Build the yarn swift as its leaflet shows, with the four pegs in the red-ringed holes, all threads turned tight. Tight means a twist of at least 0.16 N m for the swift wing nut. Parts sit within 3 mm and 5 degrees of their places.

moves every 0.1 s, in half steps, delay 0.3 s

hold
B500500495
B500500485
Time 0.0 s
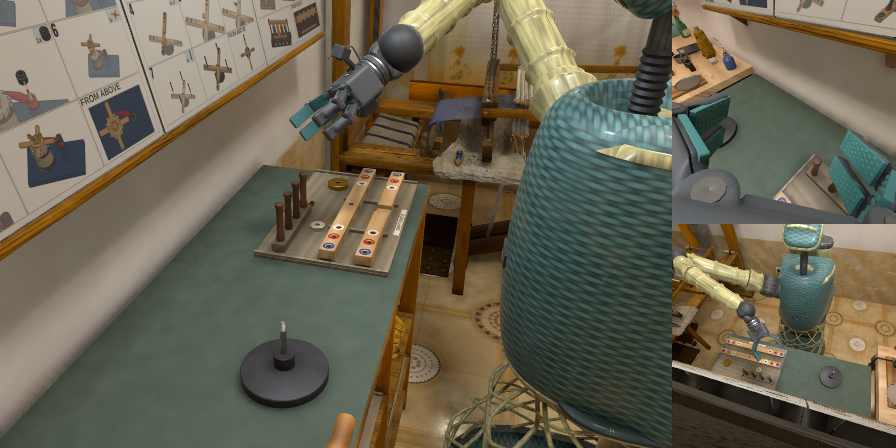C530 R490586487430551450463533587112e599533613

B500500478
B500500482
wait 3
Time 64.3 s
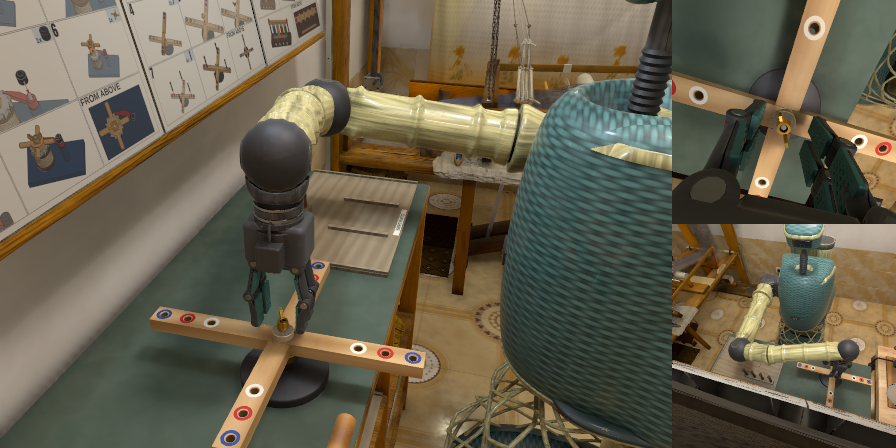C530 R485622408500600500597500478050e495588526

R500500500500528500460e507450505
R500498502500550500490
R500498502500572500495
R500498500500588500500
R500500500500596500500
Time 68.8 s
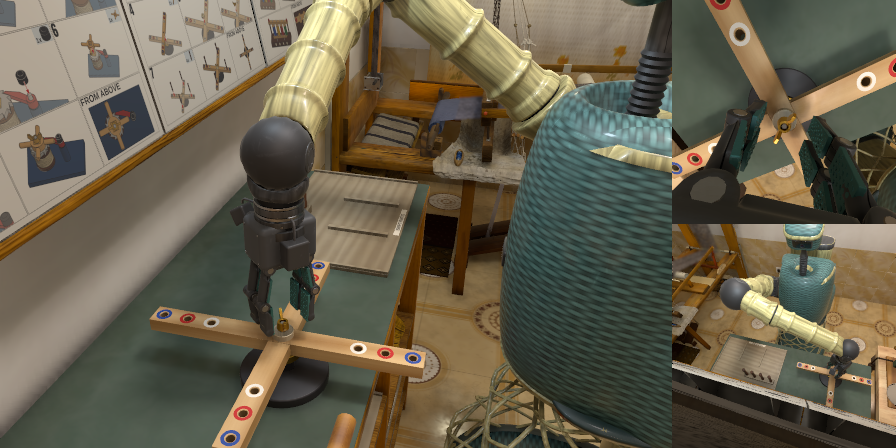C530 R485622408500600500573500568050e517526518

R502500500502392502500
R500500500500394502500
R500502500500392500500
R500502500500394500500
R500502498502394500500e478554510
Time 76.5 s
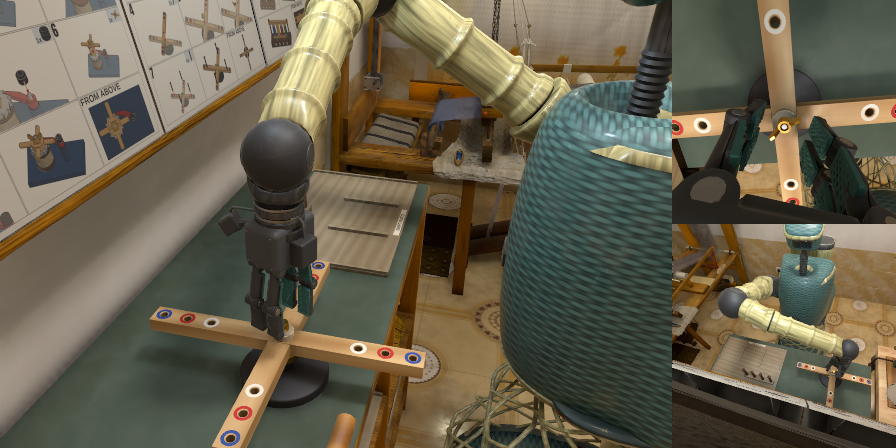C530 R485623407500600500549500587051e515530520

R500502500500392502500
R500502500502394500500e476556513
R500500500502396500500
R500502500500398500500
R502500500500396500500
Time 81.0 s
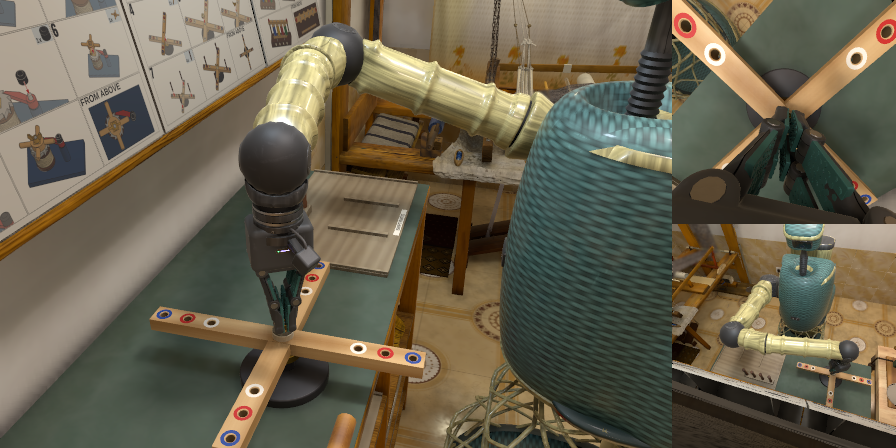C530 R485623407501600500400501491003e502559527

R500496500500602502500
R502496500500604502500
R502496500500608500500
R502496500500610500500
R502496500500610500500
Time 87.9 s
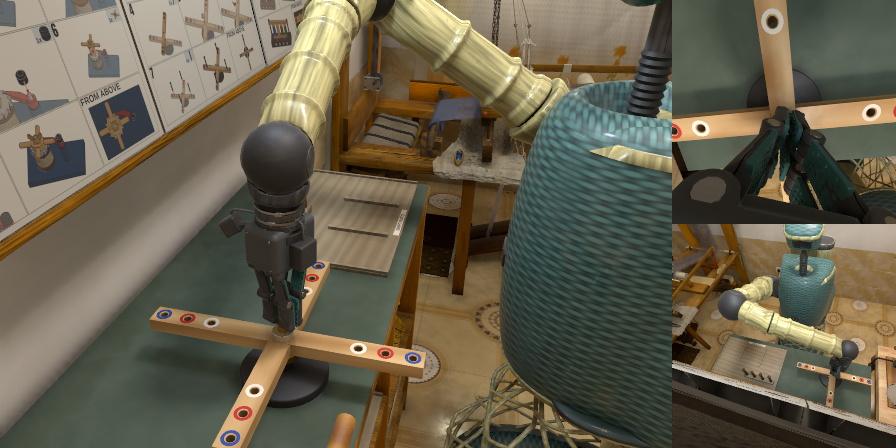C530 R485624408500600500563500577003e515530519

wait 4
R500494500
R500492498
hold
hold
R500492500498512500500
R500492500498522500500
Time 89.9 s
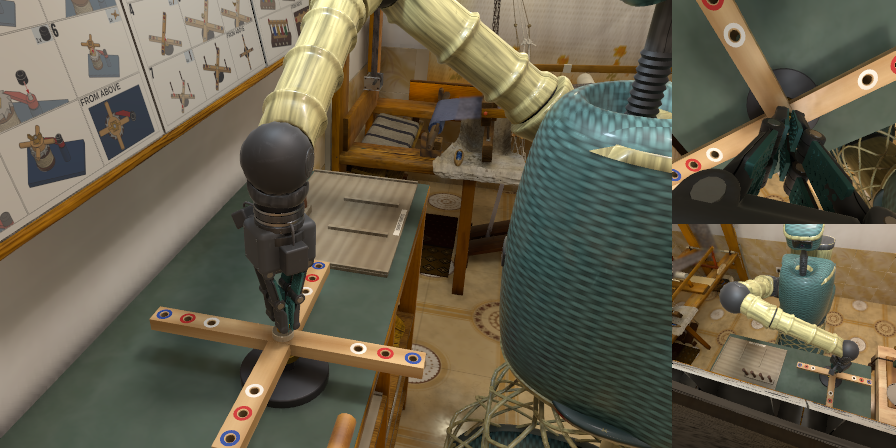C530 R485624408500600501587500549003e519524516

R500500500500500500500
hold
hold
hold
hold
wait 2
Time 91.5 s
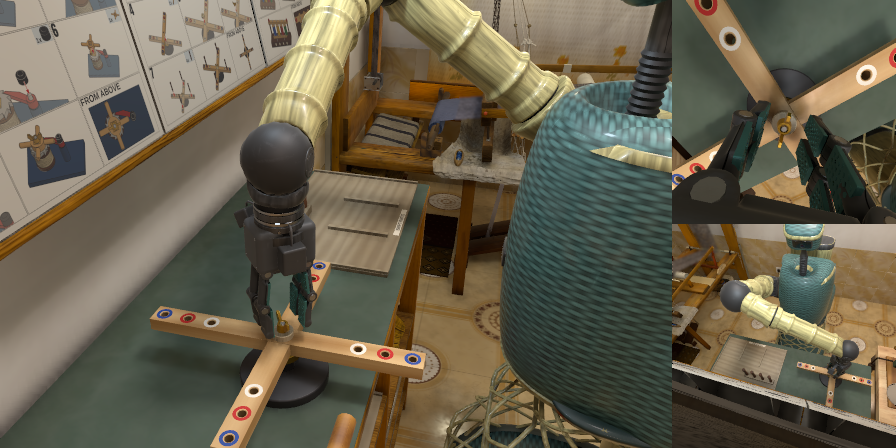C530 R485624408500600500588500547042e519523516

R532454551511492506500
R519474588516486509500
R503496611520484510500
R493510625525484512500
R491514626525484514500e539478558
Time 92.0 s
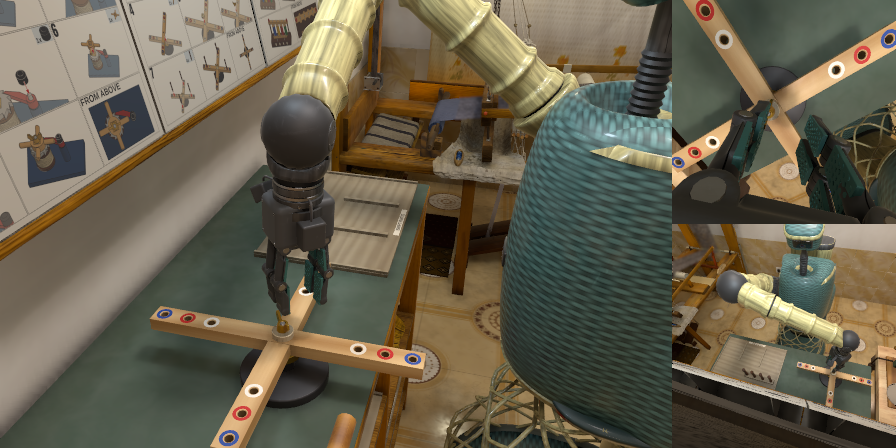C530 R491615412497600504587500549042e525516519

R491514626523482516500e541478557
R492514628524482518500e545478557
R491512626524482518500
R491512624522484518500
R489516624520484519500
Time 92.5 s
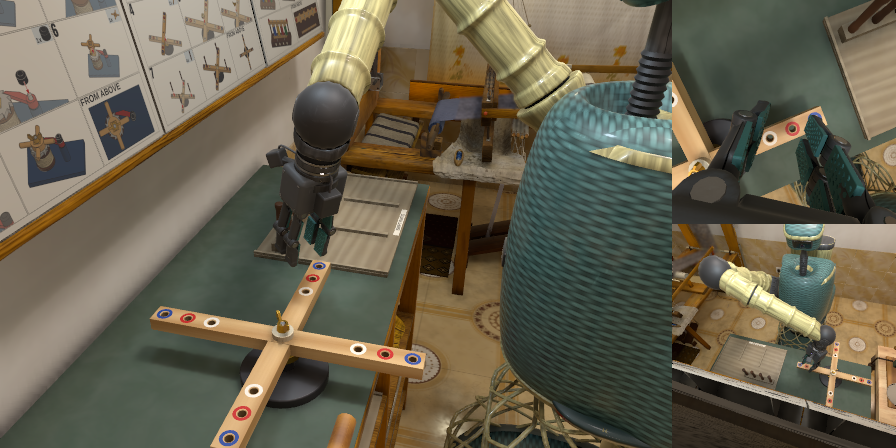C530 R489616444482596522579501562042e536509535

R490524618519486517500
R485532594517488513500
R483538562510492508500
R488532533
R494516513502500502500
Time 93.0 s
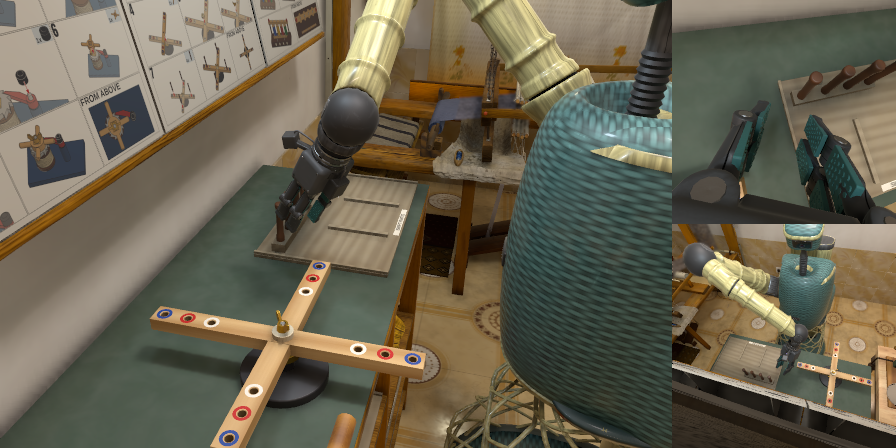C530 R486621481461585535567500574042e550505553

hold
hold
hold
hold
hold
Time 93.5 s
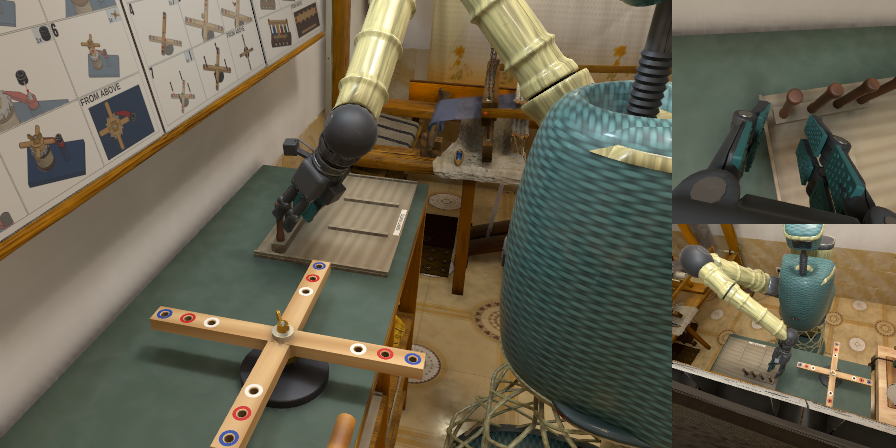C530 R483626487458583536565500576042e549506554

R500502500
R500504500
hold
hold
R498500500500500500490
R490512510
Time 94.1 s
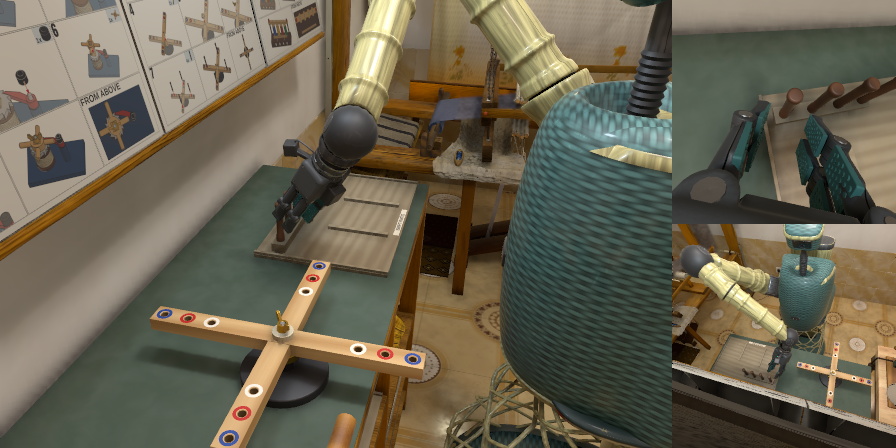C530 R483627487458583537566500576042e549507554

R479526520
R474534525
R472534526
R475530521e480524514
R481524518e484520513
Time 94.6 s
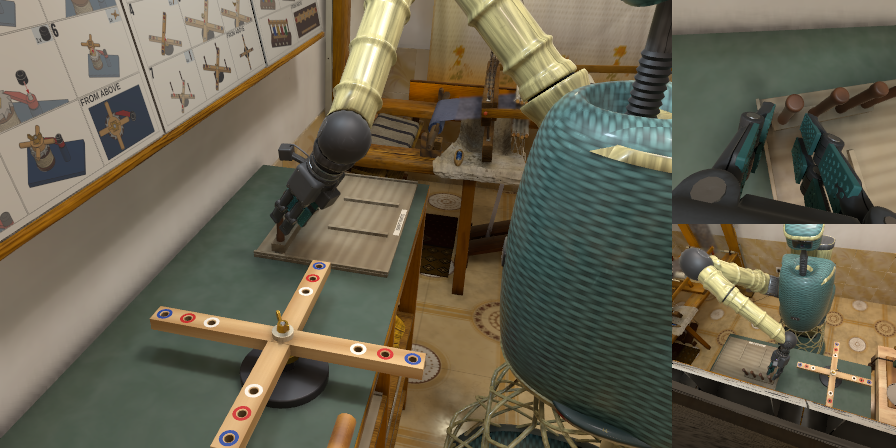C530 R480631490458583537566500576032e547508555

R490512510e493510507
hold
hold
hold
R500502500500500500468
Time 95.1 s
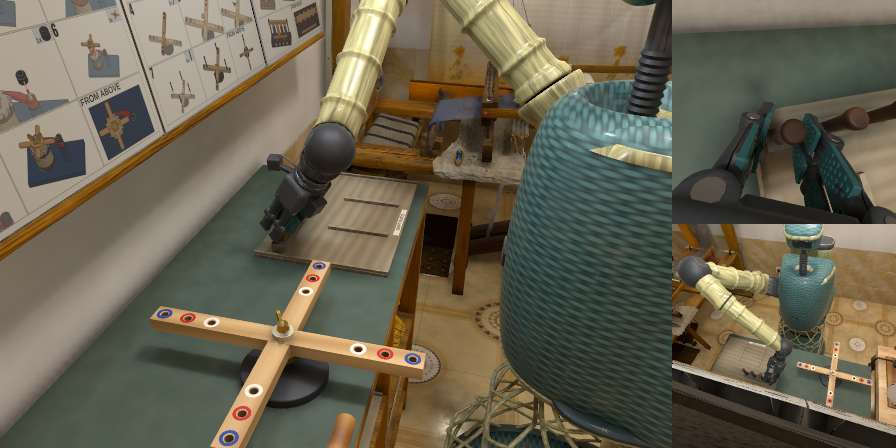C530 R475637494458583536566500576032e543514558

hold
hold
hold
R500496500
R500476500
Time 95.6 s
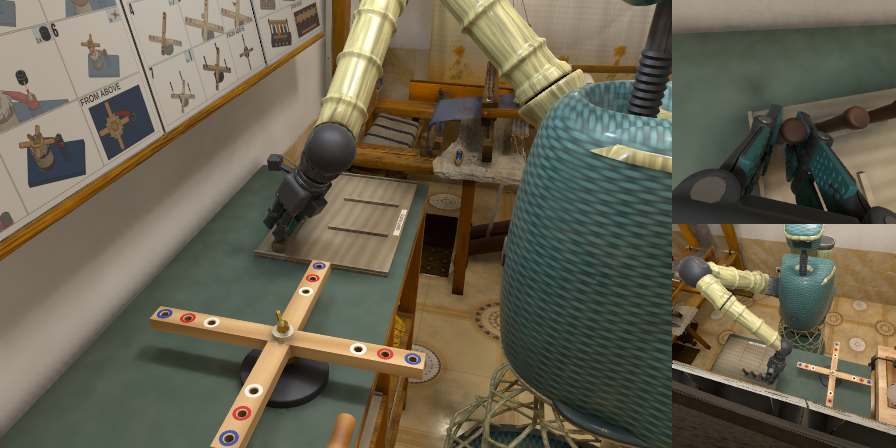C530 R475637494458583536565500576015e543514558

R500454498
R501434496500498500500
R500422488500494500500
R498426458500484500500
R496440425502470500500
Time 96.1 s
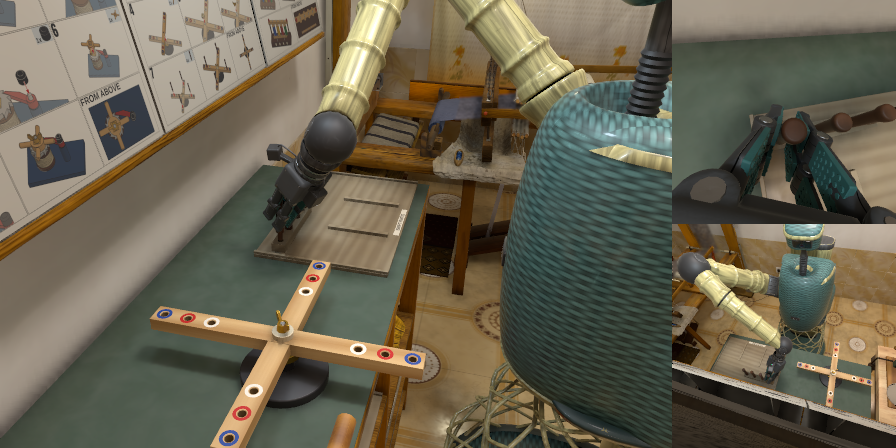C530 R475628494457583536565500576014e548510559

R493466400502460502500
R495490385500454500500
R494500381498452500500
R494502381498452500500
R494500381498450500500e458520471
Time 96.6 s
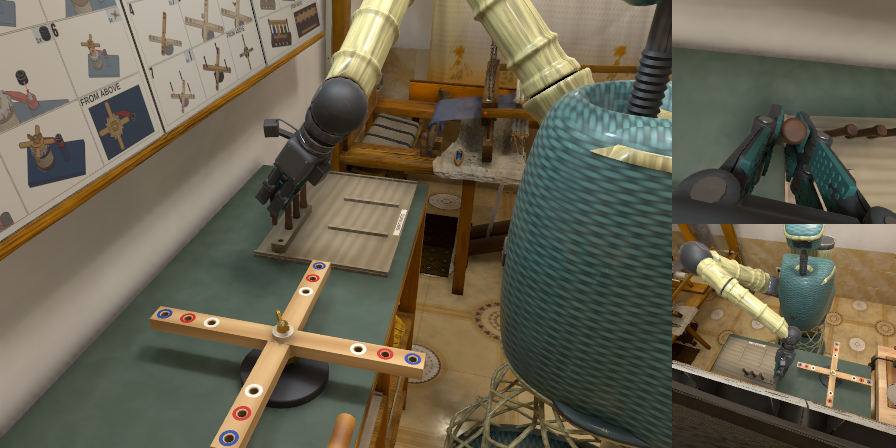C530 R475615476450583526545499590014e551505555

R495502379498450500500e456524470
R494502381498450500500
R496502381498450500500
R495502379498450500500
R494502381498452500500
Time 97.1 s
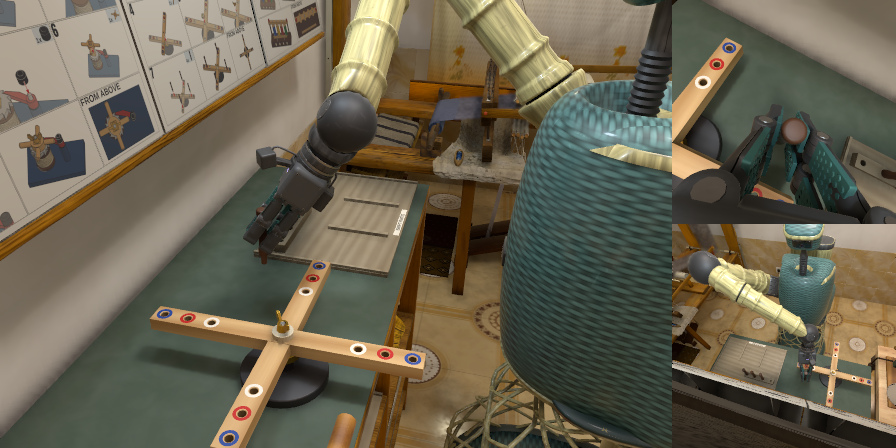C530 R473616441444583499496499600014e539509542

R496502381498452500500
R496502381498452500500
R496502385498452500500
R496502393498454500500
R497502417496466501500
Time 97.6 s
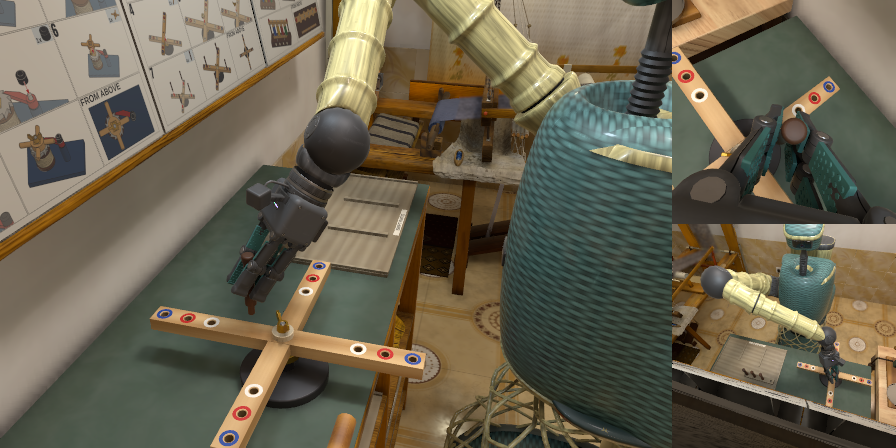C530 R473616408451583474453499588014e526517530

R497500443496476501500
R499500472
R500500492500496500500
hold
R500500500
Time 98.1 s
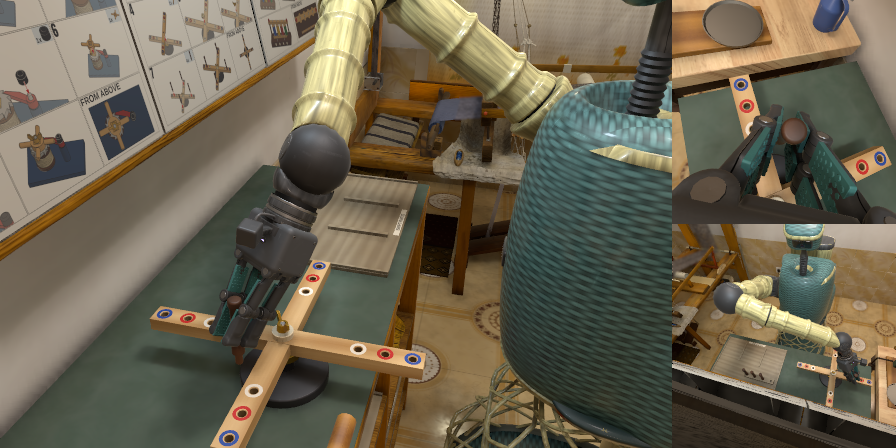C530 R472616388460583461430500572014e518525523

R499502496
R504502477
R508502456
R511502439500500502500
R512504433
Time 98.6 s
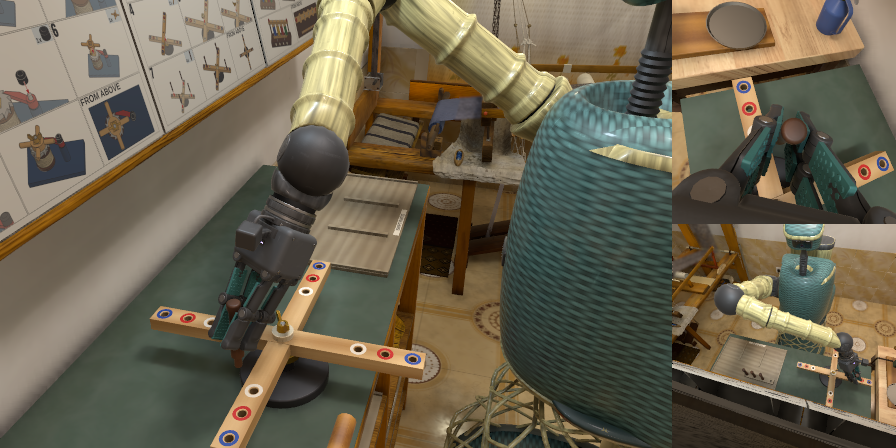C530 R473616387460583461430500571014e518526522

R508508448
R505512471
R502514489
R502514498
R502516500
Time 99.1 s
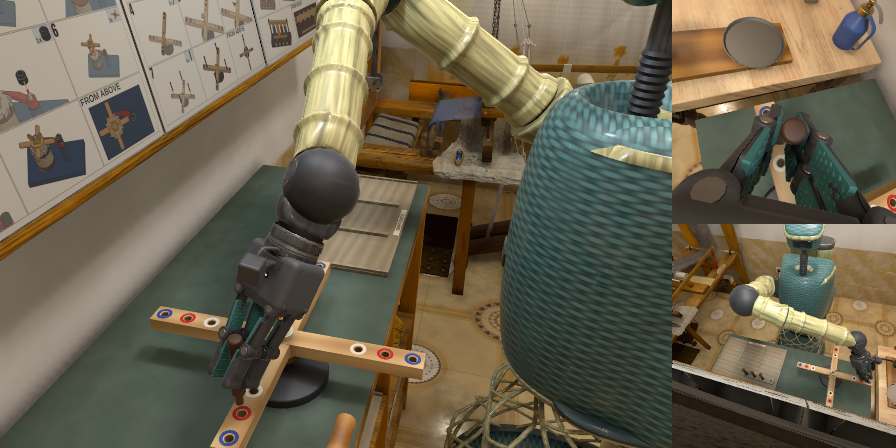C530 R475618372460583461430500571014e516527507

R500518500
R500520500
R500522500
R500516500
hold
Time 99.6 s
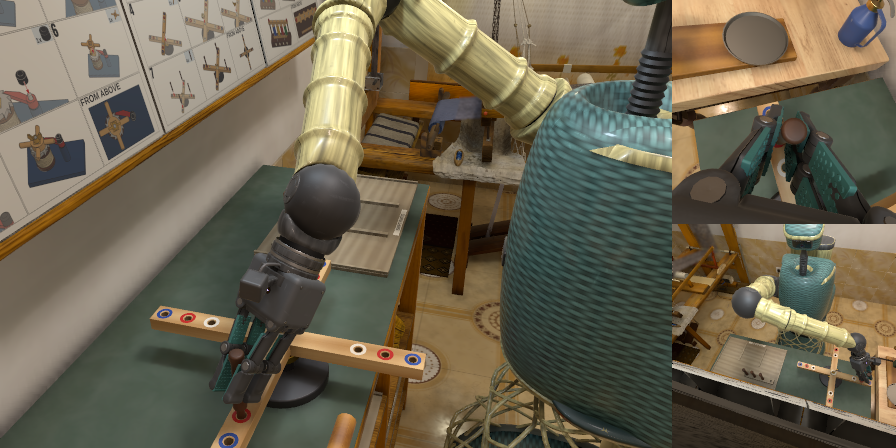C530 R475622372460583461430500571014e515528505

hold
hold
R500498500500500500527
hold
hold
hold
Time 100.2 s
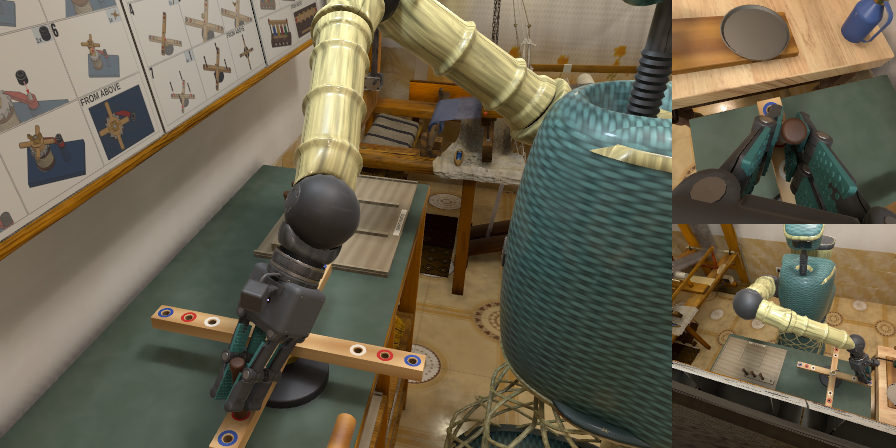C530 R475625372460583461430500571014e514529505

R502498502
R515480513
R530458529
R541444545500502500500
R544444561500506500500
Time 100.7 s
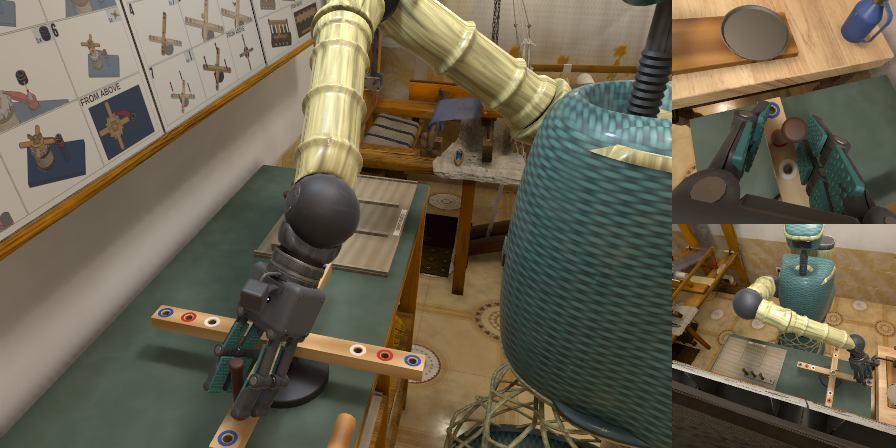C530 R476624372460583461430500571042e515528506

R534464585500520500500
R521488612500534498500
R510504626500542498500
R507510631502546498500
R505512631502548498500
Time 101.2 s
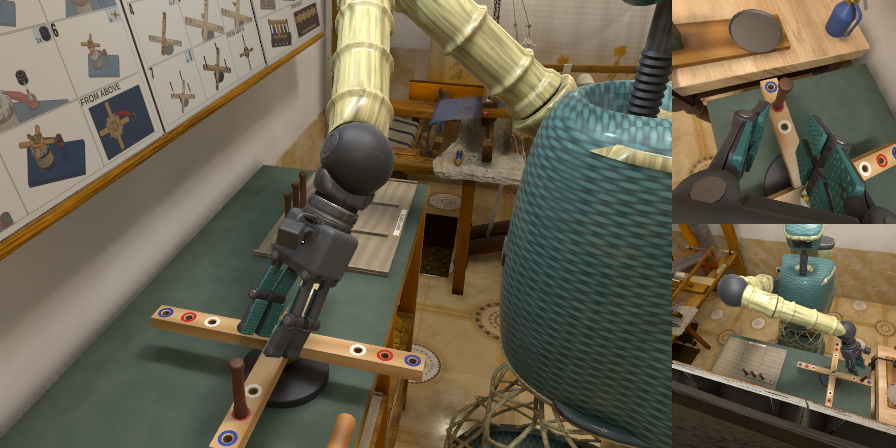C530 R485612390455582465438500578042e526516523

R506512631502548500500
R507512633502548500500
R507512633502548498500
R505512633502548498500
R505514631502548498500
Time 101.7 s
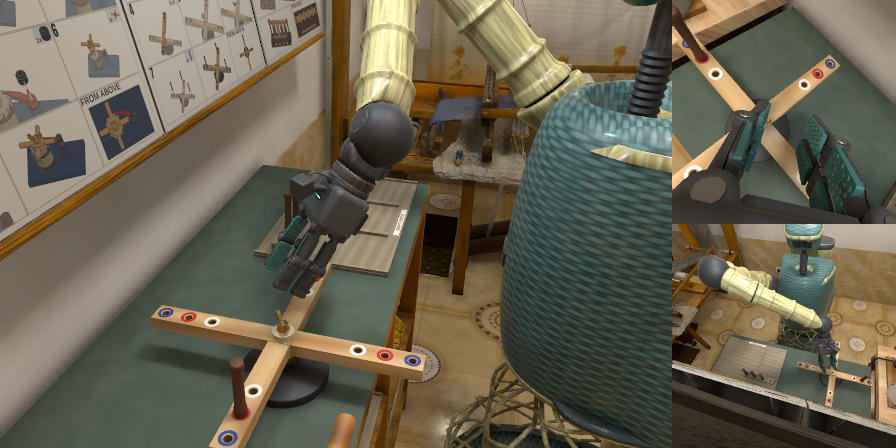C530 R486614422446582483471501596042e537509536

R506512631502548500500
R507512633502548500500
R507512633502548498500
R506514631502548498500
R504518629502548500500
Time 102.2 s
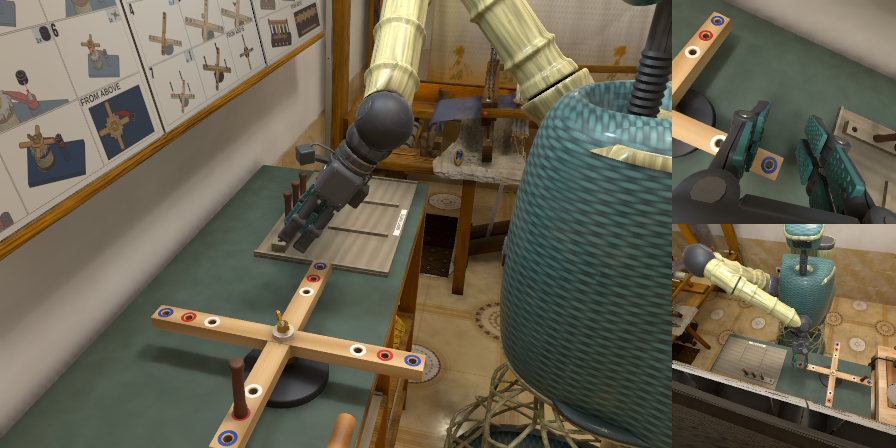C530 R488617461445583509519501598042e551505555

R502524620502544500500
R495534591504532497500
R488540557504518497500
R491526526502508500500
R498508509
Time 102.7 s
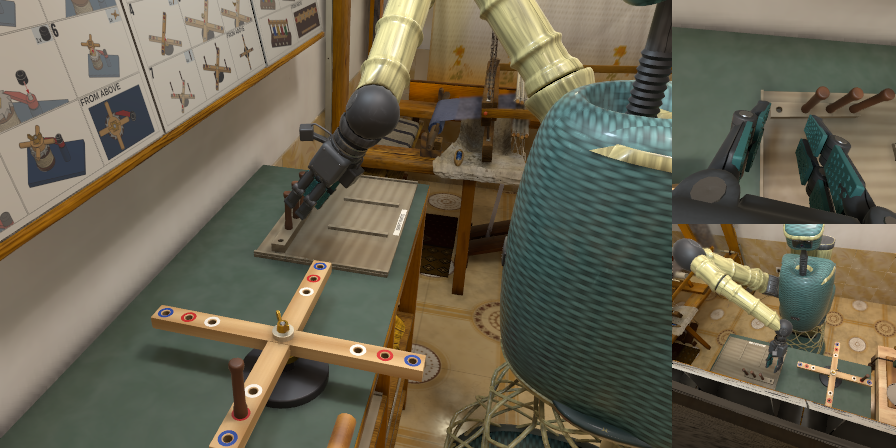C530 R489621492453583529554501584042e559506566

hold
hold
R487516509502500500491
R477528519
R470536524
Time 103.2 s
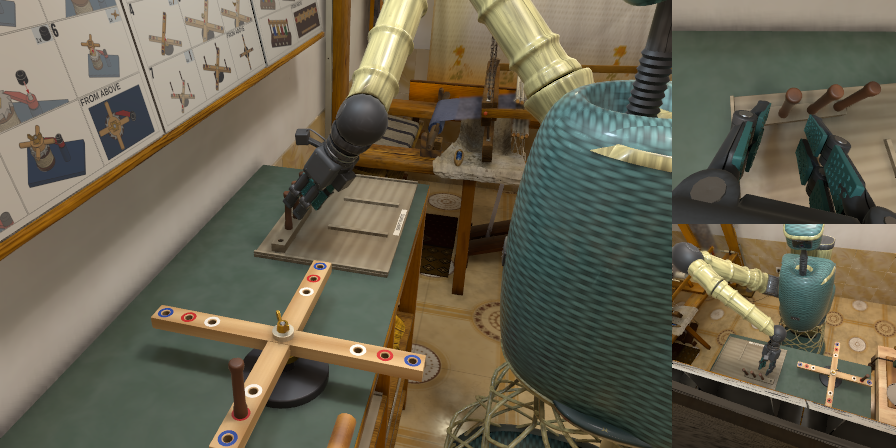C530 R487627500456583534561500579042e558509568

R470534524
R473530521
R481524516
R489512508
hold
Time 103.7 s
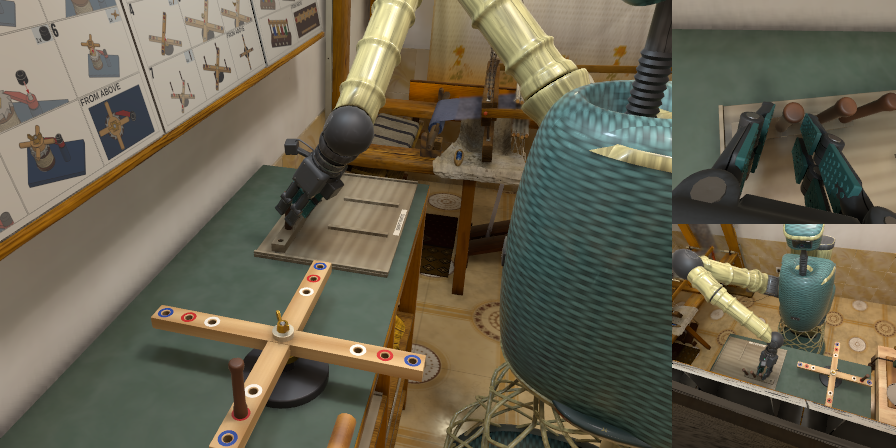C530 R480635505456583534561500579033e552514570

hold
hold
R500500500500500500467
hold
hold
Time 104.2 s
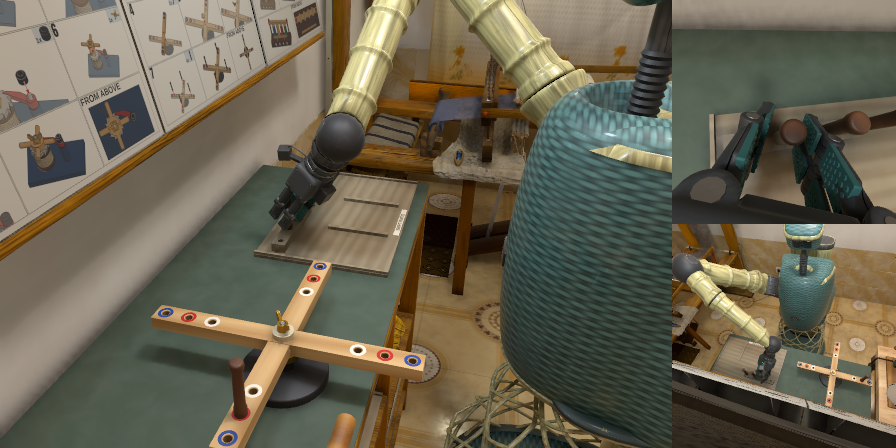C530 R478637507456583534561500580033e551515570

hold
R500496500
R500478500
R500456498
R499434494
